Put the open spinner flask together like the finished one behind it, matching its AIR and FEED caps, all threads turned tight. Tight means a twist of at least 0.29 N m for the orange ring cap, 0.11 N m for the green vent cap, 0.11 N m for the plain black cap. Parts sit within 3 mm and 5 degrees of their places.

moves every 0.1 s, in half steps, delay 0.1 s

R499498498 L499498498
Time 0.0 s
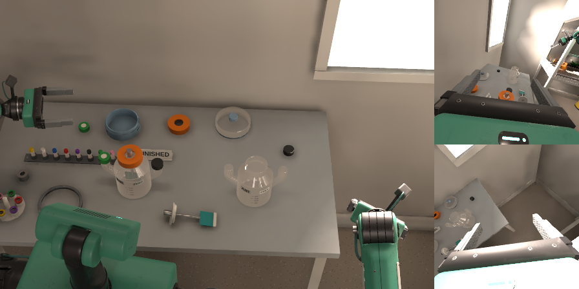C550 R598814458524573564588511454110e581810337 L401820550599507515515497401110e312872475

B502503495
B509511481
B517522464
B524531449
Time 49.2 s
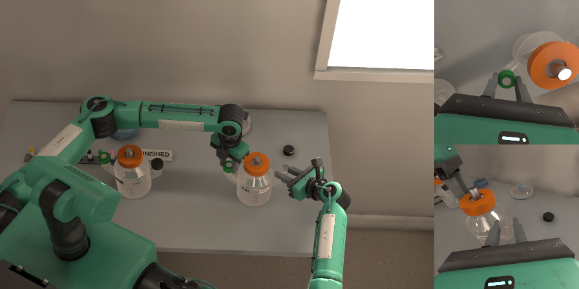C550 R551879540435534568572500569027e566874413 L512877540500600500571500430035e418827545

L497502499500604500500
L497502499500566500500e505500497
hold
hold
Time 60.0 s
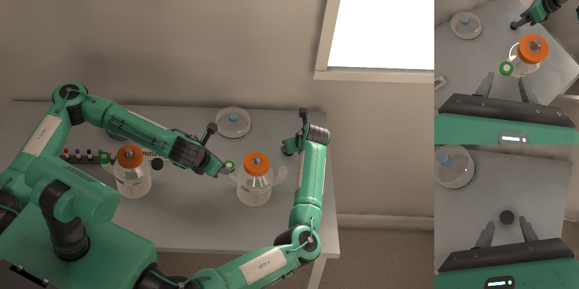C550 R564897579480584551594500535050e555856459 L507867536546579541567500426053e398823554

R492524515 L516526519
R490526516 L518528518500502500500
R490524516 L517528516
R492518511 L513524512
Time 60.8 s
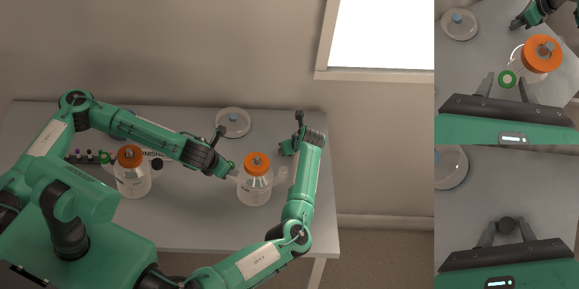C550 R562906584480584551594500535048e550858465 L513878542545579541567500425053e401829553

R497496499500500500463
L497498499502500499497
R496496497
R496486497
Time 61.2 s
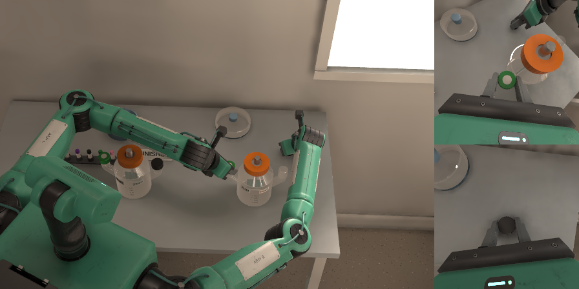C550 R562906584481584551594500535035e550858465 L513878542546579541567501425035e401829553

R497472499
R498448496501500497500
R497426490502502495500
R501404475505506484500
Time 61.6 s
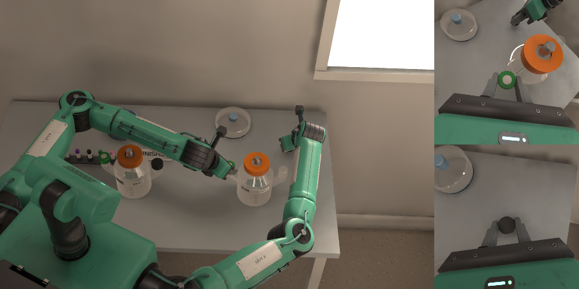C550 R562900584481584551594499535035e551856464 L513878542546579541567500425035e401829553

R502392459508510476500
R499392440506510472500e549474437
R496398428505506475500
R492406417501500484500
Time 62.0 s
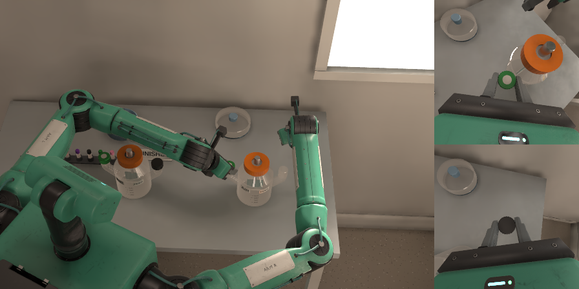C550 R562879575497583556594483529035e562850453 L513878542546579541567501425035e401829553

R489414407496492493500
R485422403493484504500
R481434400491480513500
R478450402490474525500
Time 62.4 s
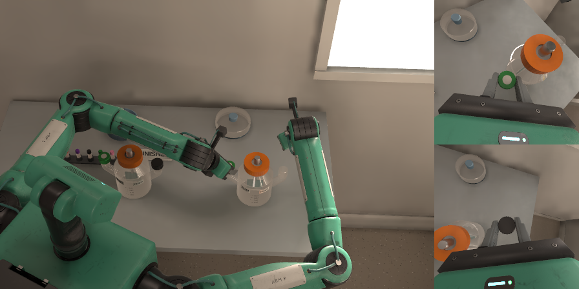C550 R561861556501584555591477534035e571844438 L513878542546579541567500425035e401829553

R478470406490472530500
R482502424493478526500
R485528447496484518500
R490538471499490512500
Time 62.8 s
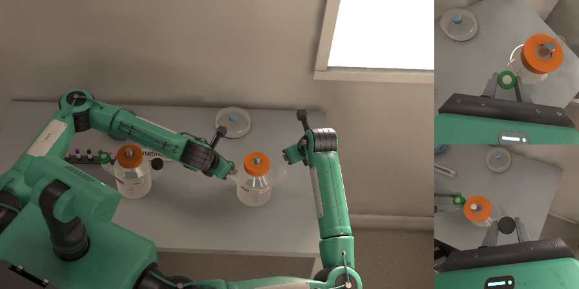C550 R557856535475585547586496551035e576843424 L513878542546579541567500426035e401829553

R494532487
R497520495
R497506499498500501500
hold
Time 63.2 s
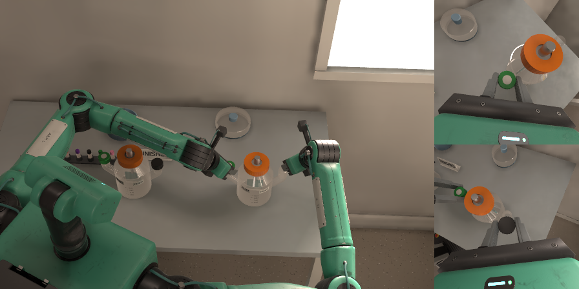C550 R556862533471584547585500553035e576847419 L513878542546579541567500426035e401829553

hold
R495500503
R491502509
R487510518
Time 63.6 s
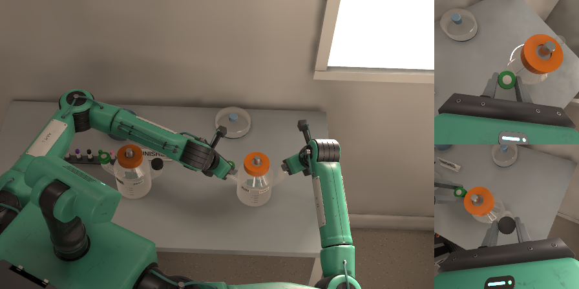C550 R556863533471584546585500553035e576847420 L513878542546579541567501425035e401829553

R483516524
R480526523
R483530520
R489528510
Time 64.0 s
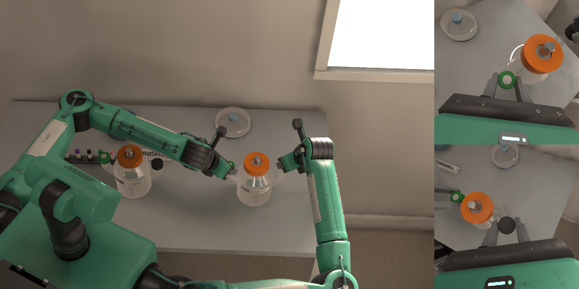C550 R553866538470584546584500553035e574849424 L513878542546579541567500425035e401829553

R495524503
R497520499
R499518498
R497512499
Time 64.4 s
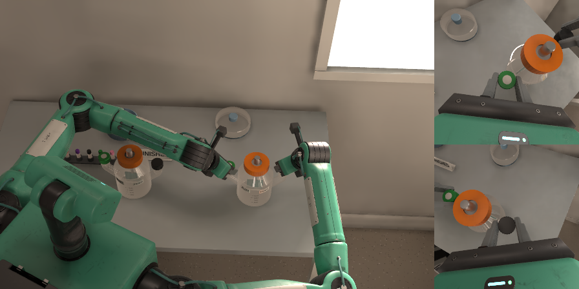C550 R552873539471584546585500553035e574851424 L513878542546579541567501425035e401829553

R497506499
R497502499
R497500499500500500513
hold
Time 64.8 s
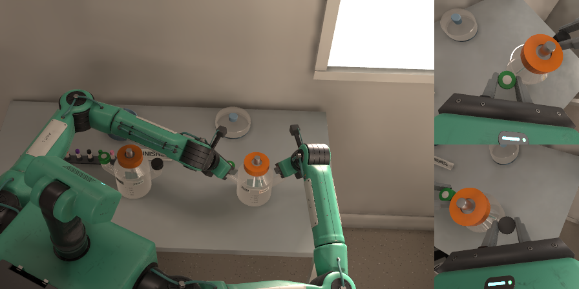C550 R552874539471584546585500553035e573852424 L513878542546579541567501425035e401829553

hold
hold
R497498499499500498500
R497498499487500491500
R498498496474500484500
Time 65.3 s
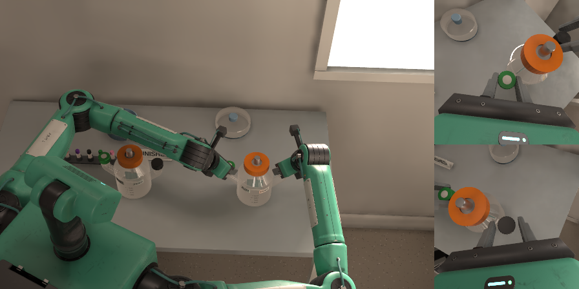C550 R552875539472585545585500553048e573852424 L513878542546579541567501426035e401829553

R498498496467500479500
R498500496467500479500
R498498496467500479500
R500500496467500479500
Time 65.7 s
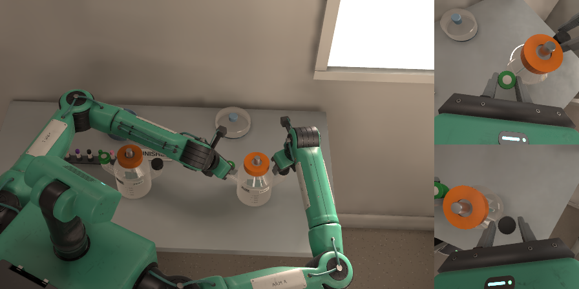C550 R552875539483595527585500553048e572846435 L513878542546579541567501425035e401829553

R500498496467500479500
R498498496470492479500
R496498497482454487500
R497498499493414495500
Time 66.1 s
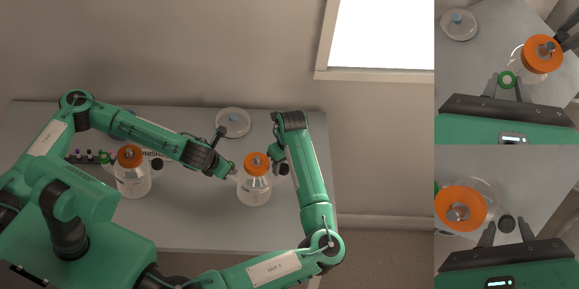C550 R552875538499600501581500559048e568841447 L513878542546579541567501425035e401829553

R499498498499392498500
R499498498500388500500
R499498498500388500500
R497498499500388500500
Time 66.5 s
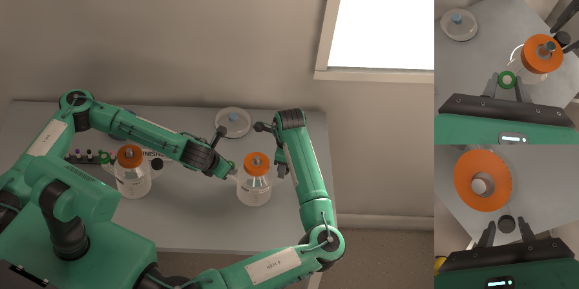C550 R553876538500600500516500599048e567838448 L513878542546579541567501425035e401829553

R496496500500388500500
R497496499498386501500
R497498499498388501500
R497498499500388500500
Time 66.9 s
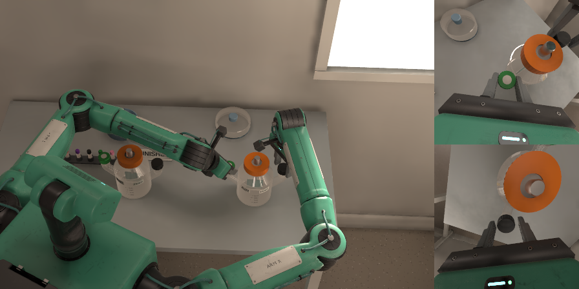C550 R553876538500600500437500578048e568836448 L513878542546579541567501425035e401829553

R497498499500388500500
R497498499500396500500
R497498499500434500500
R497496499499476498500
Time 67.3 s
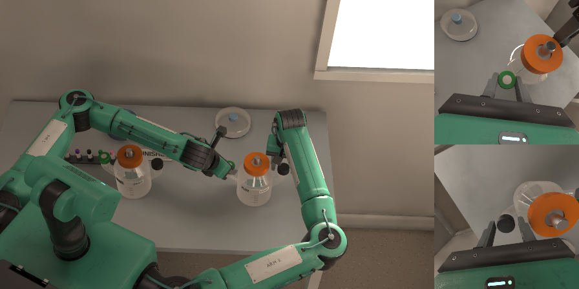C550 R553876538500600500402500519048e568834447 L513878542546579541567501425035e401829553

hold
R497496499500500500500
hold
hold
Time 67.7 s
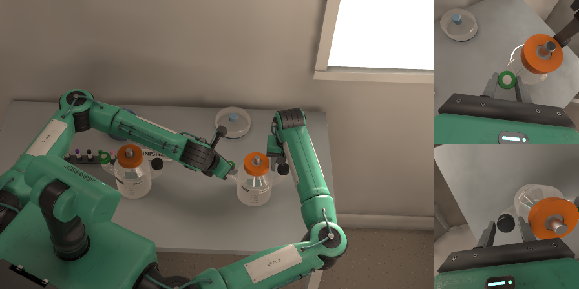C550 R553876538500600500400500508048e568834447 L513878542546579541567501425035e401829553

R499500498
R499502498500500500460
R499502498500500500460
R497498499500500500465
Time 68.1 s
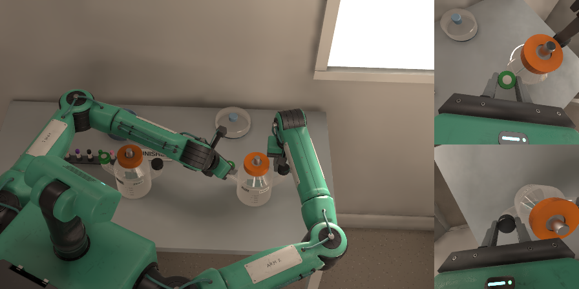C550 R553876538500600500400500508035e568834447 L513878542546579541567501425035e401829553

hold
R497500499
R497502499
R497506499500508500500
R497506499500546500500
R497506499500586500500
R497506499500606500500
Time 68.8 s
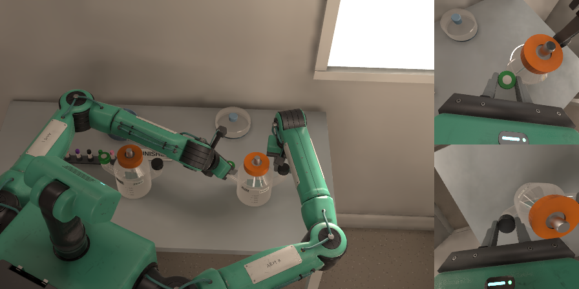C550 R553876538500600500402500521035e568834447 L513878542546579541567501425035e401829553

R497506499502612499500
R497506499502612499500
R497506499502610499500
R497506499502612499500
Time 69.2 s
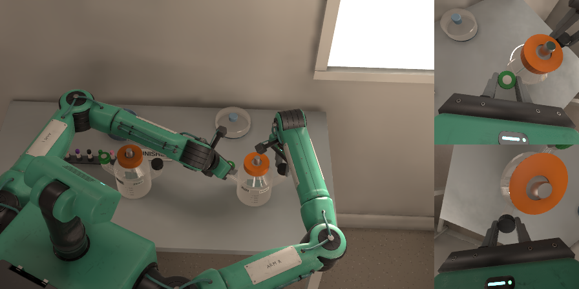C550 R553876538500600500438500579035e568836447 L513878542546579541567501426035e401829553

R497506499502612499500
R497506499502610499500
R497506499502612499500
R497506499502612499500
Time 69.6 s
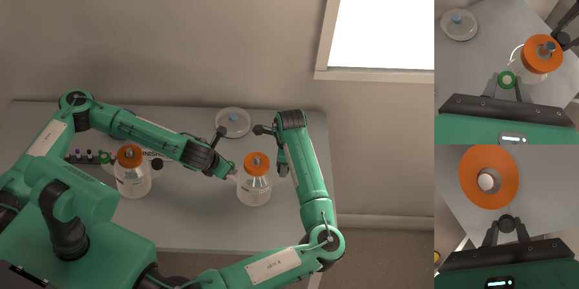C550 R553876538500600500524500597035e568838448 L513878542546579541567501426035e401829553

R497506499502612499500
R497506499502612499500e494522505
R497506499502612499500
R497506499501612497500
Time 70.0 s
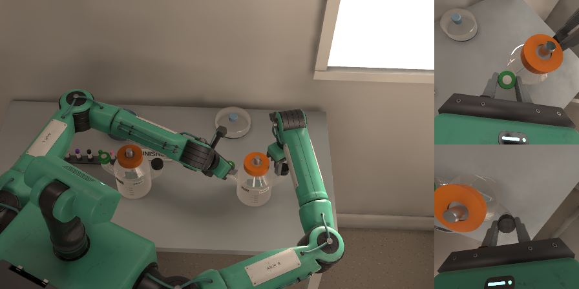C550 R553876538499600500588501548035e567840448 L513878542546579541567501426035e401829553

R497506499501612497500
R497504499501610497500e497504504
R497504499501610497500e501492502
R497504499501612497500
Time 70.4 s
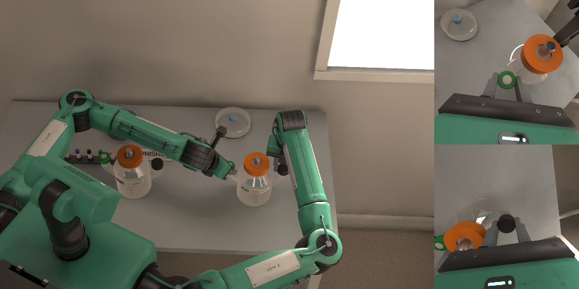C550 R553877538499600500595501469035e566842448 L513878542546579541567501425035e401829553

R497504499501612497500
R497504499499612498500
R499504498499612498500
R499504498500612500500e499496503
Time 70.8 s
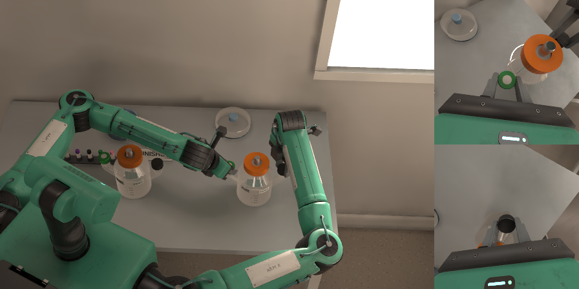C550 R553877538500600500543500410035e566843448 L513878542546579541567501425035e401829553

R499504498500612500500e501490502
R499504498499610498500
R497504499499610498500
R499504498500612500500
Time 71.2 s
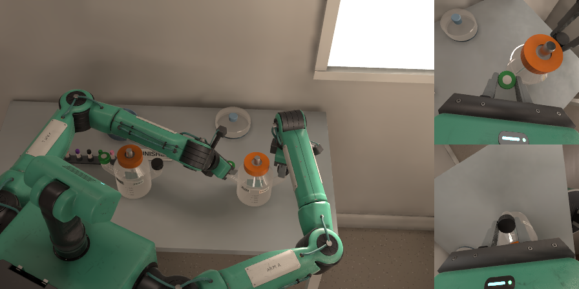C550 R553877538500600500464500407035e567842448 L513878542546579541567501425035e401829553

R499504498502604499500
R499504498499566498500
R497502499499526498500
hold
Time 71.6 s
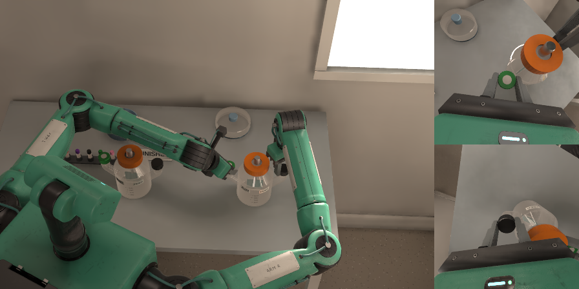C550 R553877538500600500413500450035e566844449 L513878542546579541567501425035e401829553

hold
R499502498502500499510
hold
hold
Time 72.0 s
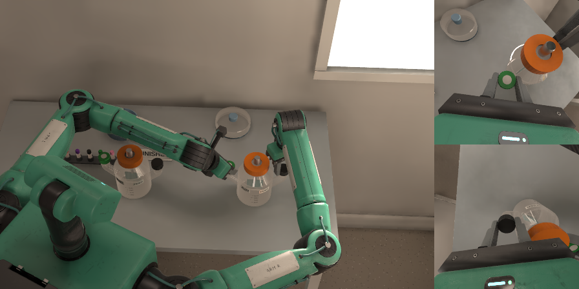C550 R553877538500600500412500452044e566844448 L513878542546579541567501425035e401829553

hold
R496498497499492498500
R497498499499456498500
R497498499500418500500
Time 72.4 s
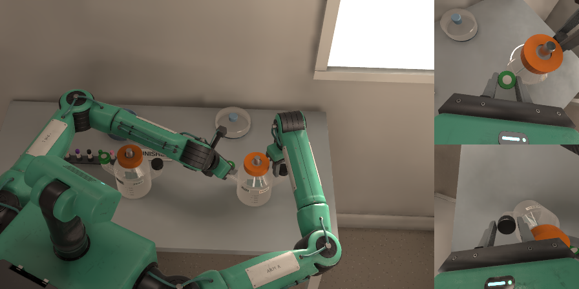C550 R553878538501600500415501447045e566844448 L513878542546579541567501425035e401829553

R497496499498398501500
R497496499498394501500
R497498499500394500500
R497498499500394500500
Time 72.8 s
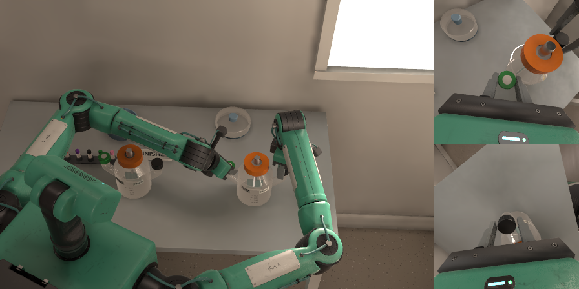C550 R553877538500600500464500407045e567842448 L513878542546579541567501425035e401829553

R497498499500396500500
R497498499500396500500
R499498498500394500500
R497496499500394500500
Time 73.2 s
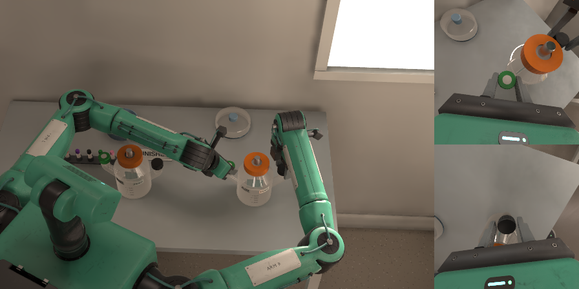C550 R553878538500600500549500413045e567840448 L513878542546579541567501425035e401829553

R497496499500394500500
R497498499500394500500
R497498499499394498500
R497498499500394500500
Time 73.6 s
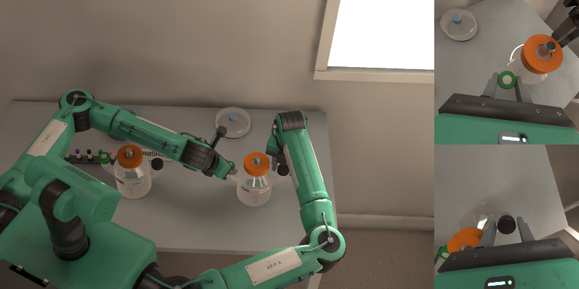C550 R553878538500600500596500473045e568838447 L513878542546579541567501425035e401829553

R497498499498394501500
R499498498500394500500
R497496499500394500500
R497496499500394500500
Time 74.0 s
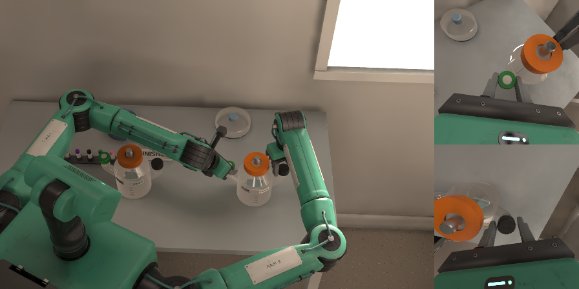C550 R553878538500600500592500540045e568836447 L513878542546579541567501425035e401829553

R497498499500394500500
R497498499500394500500
R497498499497394499500
R497496499499402498500
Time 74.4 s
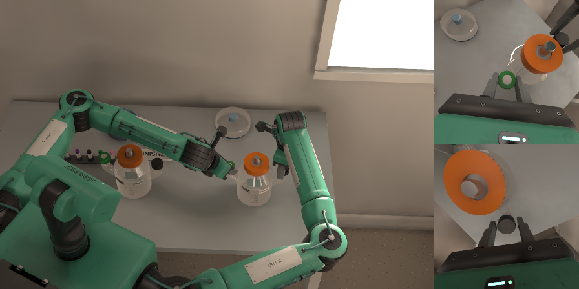C550 R553878538500600501536500593045e568835447 L513878542546579541567501425035e401829553

R497496499500438500500
hold
R497498499500496500500
R497498499500500500460
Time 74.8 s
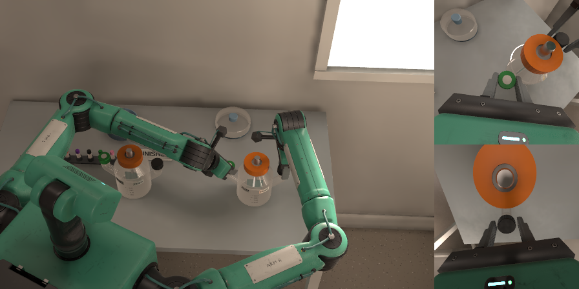C550 R553877538500600500490500600045e569834447 L513878542546579541567501425035e401829553

R497498499500500500460
R497498499500500500460
hold
R497498499500508500500
R497498499500544500500
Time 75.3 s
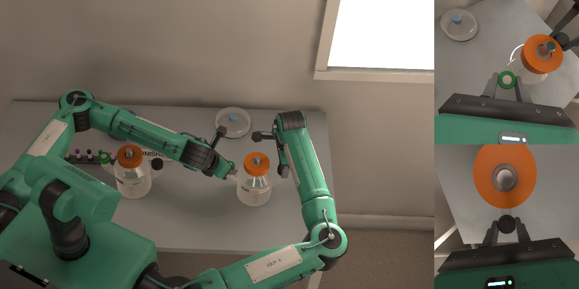C550 R553877538500600500490500599035e568834447 L513878542546579541567501425035e401829553

R497498499500584500500
R497498499502604499500
R497500499502608499500
R497500499502608499500
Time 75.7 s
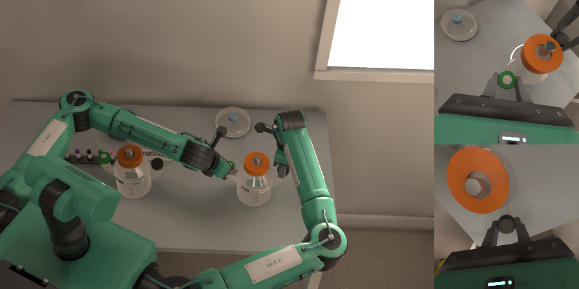C550 R553878538500600500540500592035e568835447 L513878542546579541567501425035e401829553

R497500499502608499500
R497500499502608499500
R497500499502608499500
R497500499502608499500
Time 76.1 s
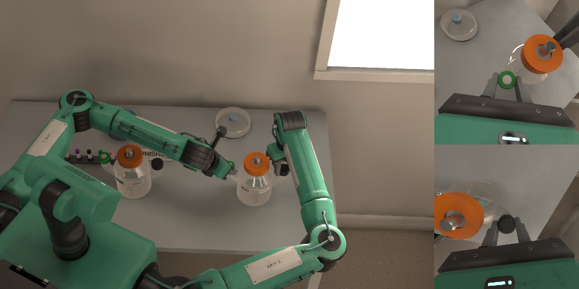C550 R553878538500600500594500535035e568837447 L513878542546579541567501425035e401829553

R497500499501608497500
R497500499501608497500
R497500499501608497500
R497500499501608497500
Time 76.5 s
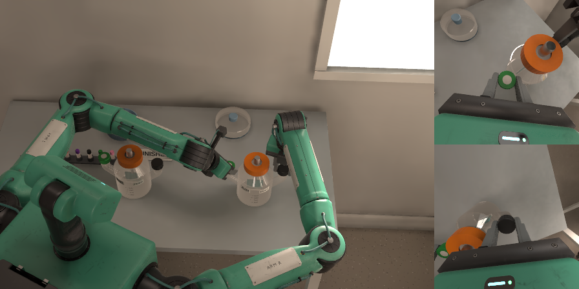C550 R553878538499600500591501457035e568838447 L513878542546579541567501425035e401829553

R497500499501608497500
R497500499501608497500
R497500499499608498500
R499500498500608500500
